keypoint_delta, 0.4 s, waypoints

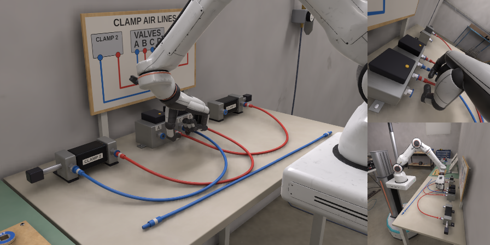R -3 441 1062, -3 99 15, 73 -8 68, 10, tips 25 44 155, 25 89 156, 9 63 101, -14 57 92, -30 56 83. Base. Camera 473, 0 34 94, 100 1 0

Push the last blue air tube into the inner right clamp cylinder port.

R505482495497501497504500503t500499500i499501500m500499505r500500502l501500501
